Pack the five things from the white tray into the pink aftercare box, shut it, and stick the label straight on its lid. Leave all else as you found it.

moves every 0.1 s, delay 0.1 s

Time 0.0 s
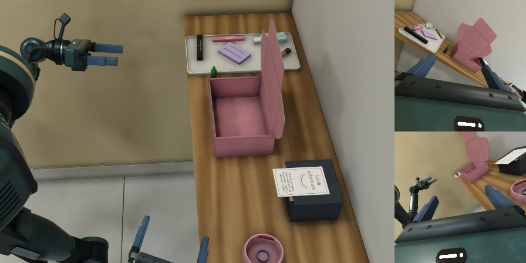C549 R489716377518508598594529480110e421729277 L448715503600507499503458410110e360755454

hold
B501502501
B505507504
B510513509
B514520514
B517526517
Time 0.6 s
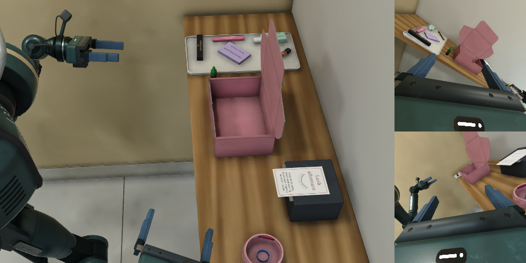C549 R492716383516508598594529482110e425729281 L449715509600507501504458410110e361755456

B521530519
B523533521
B524534523
B523534523
B523533522
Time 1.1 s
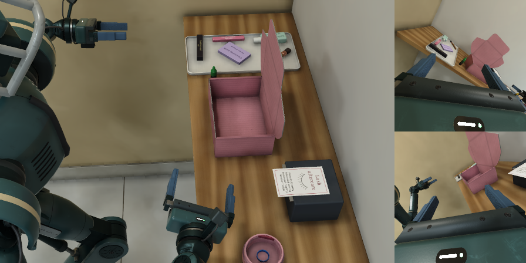C549 R502716406509508599595529489110e443729301 L450715529599507508511458410110e366755472

B521531521
B519527518
B515522515
B511516511
B506510506
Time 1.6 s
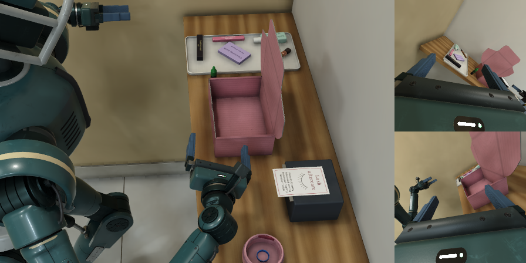C549 R511716433502508600596529496110e459729323 L449715552598507516517457411110e370755487

hold
hold
hold
hold
hold
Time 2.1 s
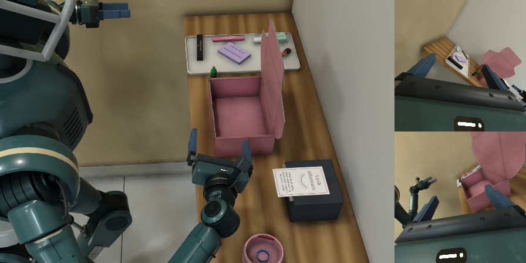C549 R511716435501508600596529497110e461729326 L449715553598507516518458411110e370755489

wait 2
R501500500500500499500
R504500500499501497500
R510500500499503493500
R516500501498505488500
R522500501497507484500e507495501
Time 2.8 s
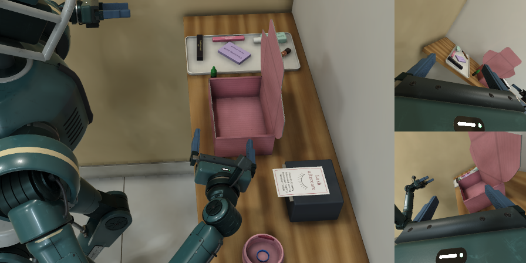C549 R514716436504509600598521494110e462729327 L449715553598507516518458411110e370755489

R527498500495509479500
R532496498494511474500
R537492497493512469500e511494504
R541488496492512465500e513490503
R544482493490513461500e514489503
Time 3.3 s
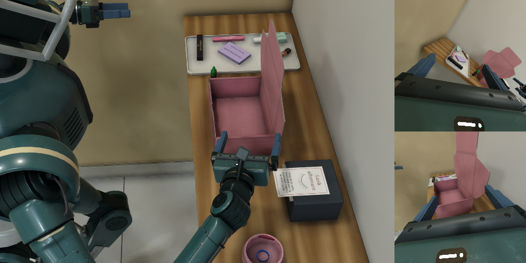C549 R531713436527511596593473476110e467726328 L449715553598507516518457411110e370755489

R545476491488515457500e514489504
R544468490486516452500e515487504
R541459490484516448500e516485504
R536452489482516446500e516484504
R529445489481517442500e516482505
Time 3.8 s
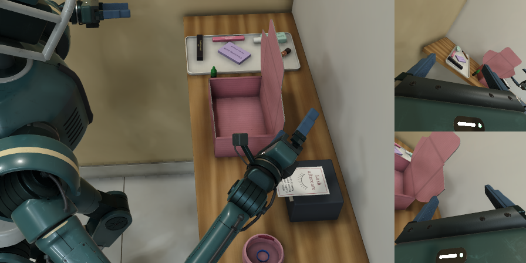C549 R554696431555494583528407475110e475720330 L449715553598507516518457411110e370755489

R520441491479518440500
R511438493478518438500
R500437497477518436500
R489438501476519434500
R479445507476518433500
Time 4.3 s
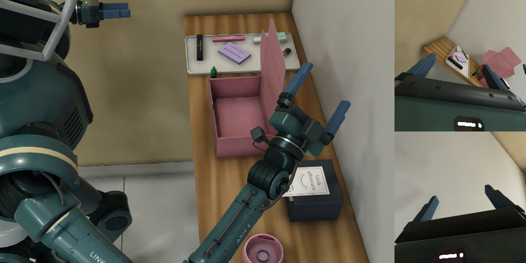C549 R561663428551457574422440519110e483708333 L449715553598507516518458411110e370755489

R471453511477517432500
R466465514477516432500e510473504
R464477516477515432500e508473503
R465488516478513433500e507471503
R469500516478510436500
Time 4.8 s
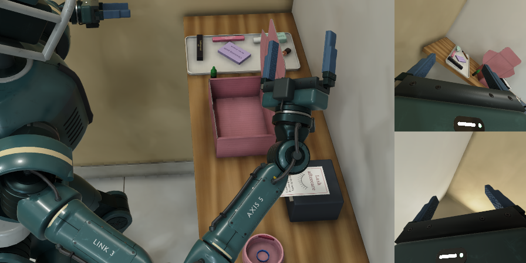C549 R544643435509451587437564543110e489695335 L449715553598507516518457411110e370755489

R474509512478507438500
R480518507477504440500e502475502
R488524502477502443500e501473502
R496527496477500448500e499474501
R502527491477498452500e498476501
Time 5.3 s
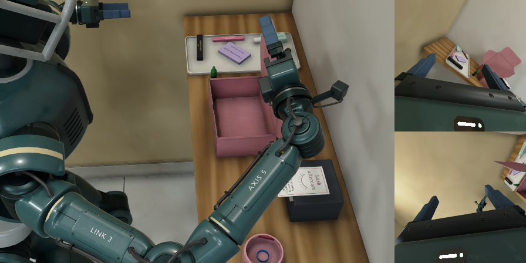C549 R533651439484498599540591509110e490681337 L449715553598507516518457411110e370756489

R507525485477496457500e498478501
R510524480477495462500e497478501
R513520477478495468500
R514516475479495472500
R513512475481496476500
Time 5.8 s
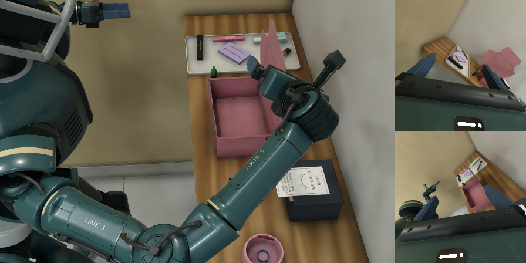C549 R539663429492548587591539487110e489669337 L449715553598507516518457411110e370756489

R512509476484496481500
R511506478486497485500
R509505482488498488500
R506502486491498492500
R504501490494499495500
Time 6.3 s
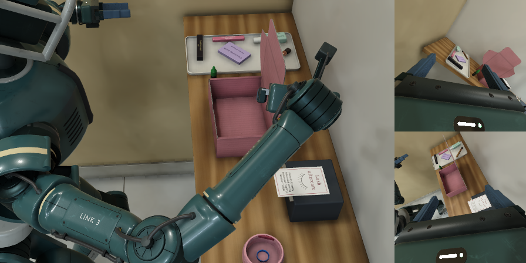C549 R544667417506570571599505487110e488663337 L449715553598507516518458411110e370756489

R502501495497499498500
hold
hold
R500509503500499500460 L512502499503505503494
R500518504500497500460 L525503498506510507487
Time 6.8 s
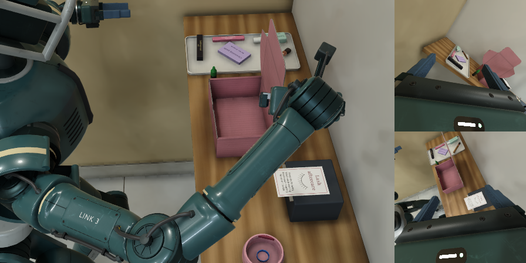C549 R545668415507572569599501488110e487662337 L450715553598508516518458411110e370756489

R501523505500496500460 L531504498508512509500
R501522505501496500460 L531505498508513509492
R501521505501496499460e501507498 L531505498508513509500
R502521505501496499460 L531504498508513509494
R502522504500496500460 L530504498508513509500
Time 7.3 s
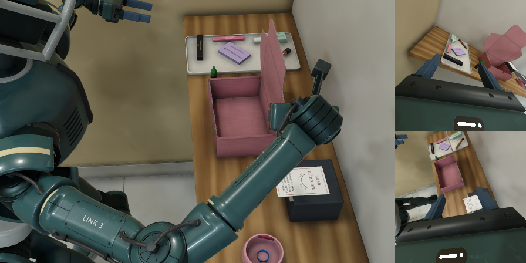C549 R546678417503572569600501495073e488667337 L465718552598521497503472404090e372753511

R502523504501496500460 L530505498508512509495
R501522505501496500500 L531506498508512509500
R501521504501496500500 L531506498508513509496e522482539
R501521505501495499500 L530506499508513509500e524481537
R501520504500496499500 L530507498508513509500
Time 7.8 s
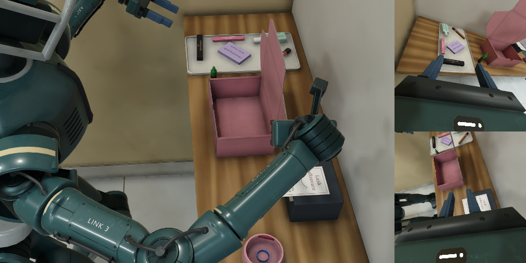C549 R546692420497571570600500504025e490673337 L483721551588541476480486403075e381744534

R501512503500498500500 L530507498508513509500
L530508498508513509500
R500500500 L530509498508512508500
L530509498508512508497e534476520
L530509498508513509500e539478515
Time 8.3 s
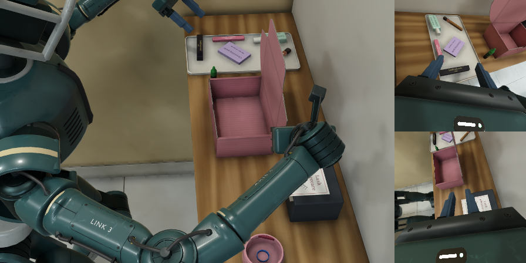C549 R547696421495571570600500507024e491675338 L498726551574558465461495408075e395731551

L530509498508513509500e543480509
L530510499508513508500e545484503
L530510498508513508500e547486498
L528510498508512508500e546487494
L525508498507510507500
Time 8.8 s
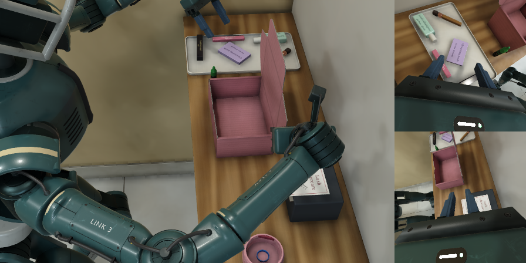C549 R547696421495571570600500507024e491675338 L515732550551576459438500422072e418720555

R500500500 L515504499504506504500
hold
hold
hold
L504508495500500500497
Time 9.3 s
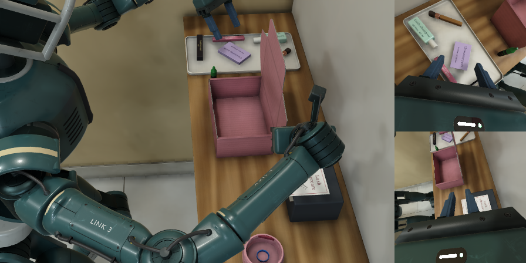C549 R547696421495571570600500507024e491675338 L520733550543581460432500427072e429717553

L507515491
L509520488500500500497
L509520489
L507518492500501500497
L504515495
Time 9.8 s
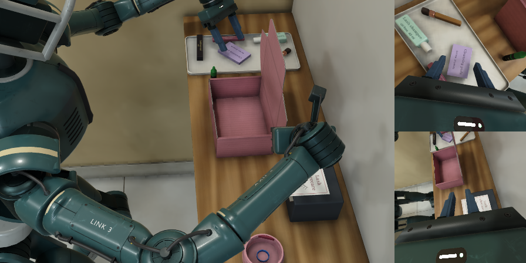C549 R547696421495571570600500507024e491675338 L524742545543581460432500427064e431720551

L503513497
L502510498
L501506499
hold
hold
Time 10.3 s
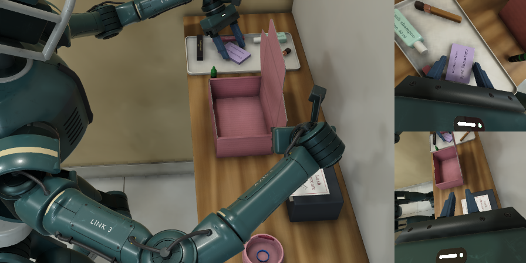C549 R547696421495571570600500507024e491675338 L525747544543581459431500427064e431722549

L500500500500500500497
hold
hold
L500500500500500500497
hold
L500500500500500500497
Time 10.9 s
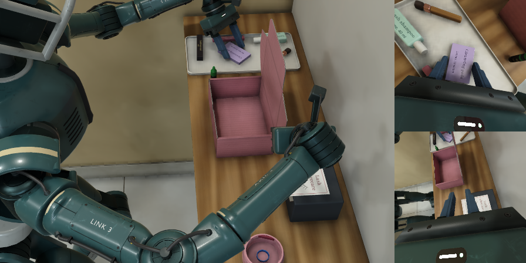C549 R547696421495571570600500507024e491675338 L525747544543581459431500427058e431722549

hold
L500500500500500500497
hold
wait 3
L500488500
L499476498500499500500
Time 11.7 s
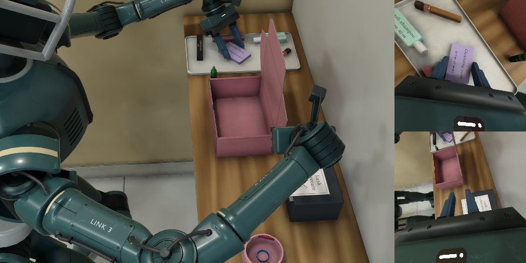C549 R547696421495571570600500507024e491675338 L525747544543581459431500427054e431722549

L495469489500495501500
L492468479500490502500e495500503
L490471470501486502500e494504501
L490474463501484502500e497504499
L493480459500483502500e504504495
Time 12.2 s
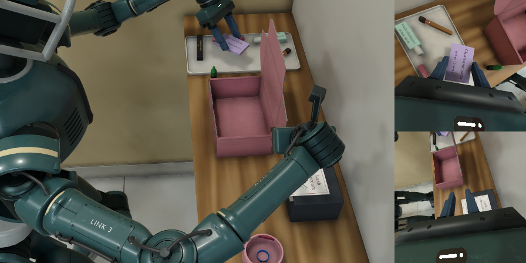C549 R547696421495571570600500507024e491675338 L522731533547582468444500417054e430721551

L498486457500482503500
L503491457500482503500
L505495456500482503500
L507498455500483502500
L509499455500483502500
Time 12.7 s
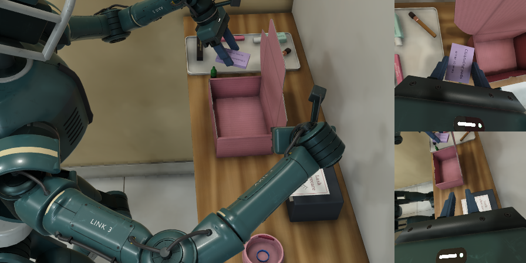C549 R547696421495571570600500507024e491675338 L522725510552584486474499403054e437722545

L510500456500483503500e532493477
L509500457500483503500e531483482
L508500462500485502500e527478486
L507500468500488501500e523480487
L504500482500493501500e513488492
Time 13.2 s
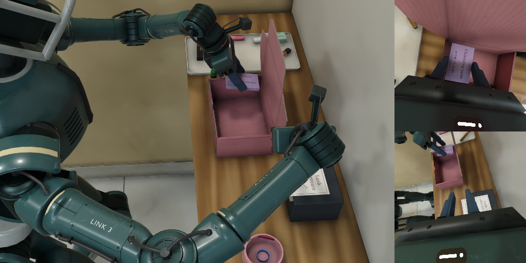C549 R547696421495571570600500507024e491675338 L527725488550586502504500400054e454717534

L501500494
hold
hold
L501512500500501503500e499497504
L501524501500501506500e498497505
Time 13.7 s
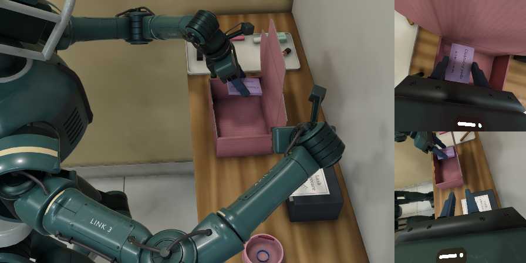C549 R547696421495571570600500507024e491675338 L528725485549587504508500400054e457714532

L502530502499500508500e498502502
L502532501499500508500
L501532501499500508500
L500529501499500506500
L499523500500501504500
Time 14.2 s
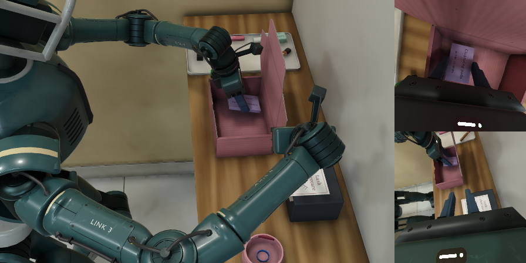C549 R547696421495571570600500507024e491675338 L529740485537593503508500400054e456715532

L497516500500500502509
L498508500500500500500
hold
L500500500
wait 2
L500485500500500498500
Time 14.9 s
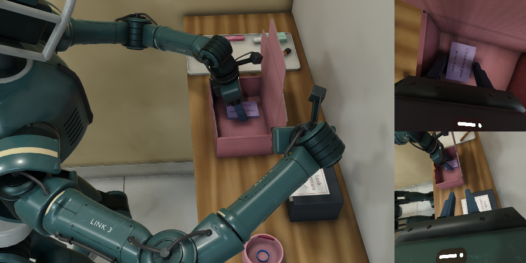C549 R547696421495571570600500507024e491675338 L528748485534594502507500400063e455718532

L500468500500500495500
L499458501501499493500
L498457504501498493496
L493465515502493493500
L487477527503487494496e490483521
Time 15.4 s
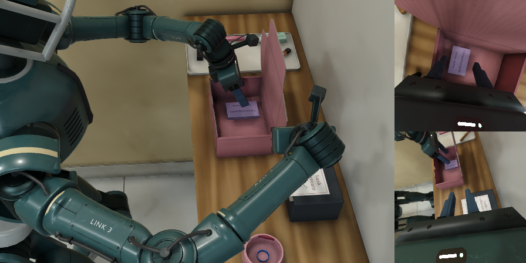C549 R547696421495571570600500507024e491675338 L527732486543590504509500400059e457712534

L484487535504483495500e485479527
L483494537504482496496e483480526
L482498536504482497500e483482523
L482497536504482497495e483481521
L482497536504483497500e482480520
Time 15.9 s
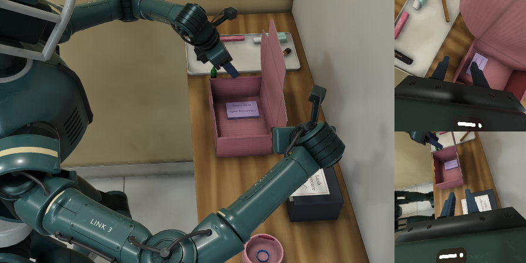C549 R547696421495571570600500507024e491675338 L519725504547585523537505407051e449703547

L482497535504482497497e483483517
L483498535504482497500e485484513
L484498534504482496497e485486512
L484499532504482496500e486486511
L485501529504482497500e489487508
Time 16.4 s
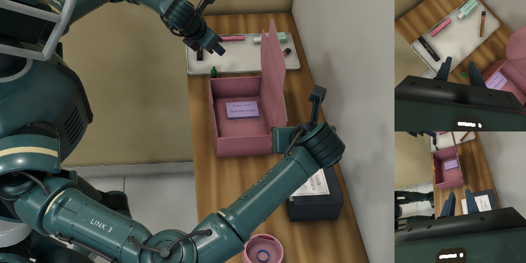C549 R547696421495571570600500507024e491675338 L509723523541579545566507425040e439694555

L487502527504482497500e492485506
L489504525504482497496e495485504
L490506522503482497500e498487502
L493507518503482496500e503487499
L495510514504482497500e508489497
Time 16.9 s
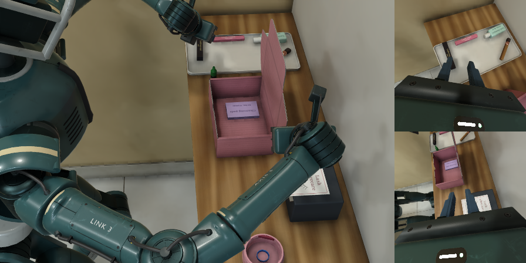C549 R547696421495571570600500507024e491675338 L502725537528573562588507452036e435686558

Re500499500 L497511511504482497500e511489494
L497512510504482496500e513490492
L498512509504483496500e515491490
L498512508503483497500e513492491
L498512507503485497500e514496490
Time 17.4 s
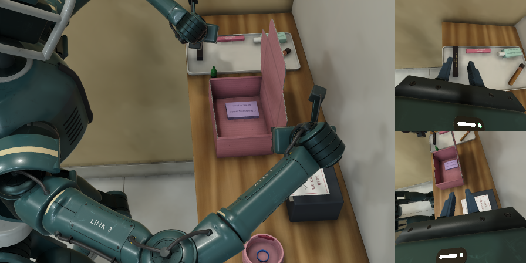C549 R547696421495571570600500507024e491675338 L500731544510567574599502484036e441680555

L500507504502491498500e508497494
L500502502e504499497
hold
L500499500
L500502501500500500497
